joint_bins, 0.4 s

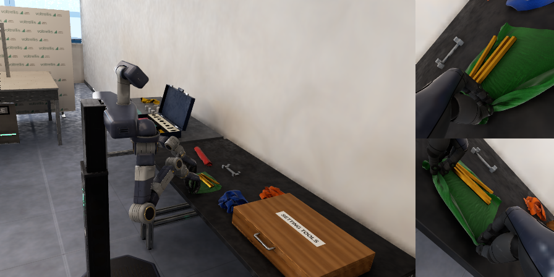R joints -78 -23 48 130 1 -74 23, 371 -117 884, 10 0 -99, 96 25 10, 0, tips 14 38 125, 21 51 126, 4 49 126, -12 47 122, -28 49 109. L joints 47 46 -98 111 19 -75 51, 439 71 867, 0 0 -100, -97 25 0, 0, tips 15 -39 125, 22 -53 126, 4 -52 126, -12 -47 122, -28 -49 109. Torso joints 597. Base. Camera -312 -1577 1799, 43 83 -35, 90 -43 8

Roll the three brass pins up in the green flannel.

128 128 128 128 128 128 128 1 128 128 128 128 128 128 128 128 128 128 128 128 128 128 128 127 129 131 130 130 125 128 0 128 127 128 128 128 128 128 128 128 128 128 128 128 128 128 128 128 128 128
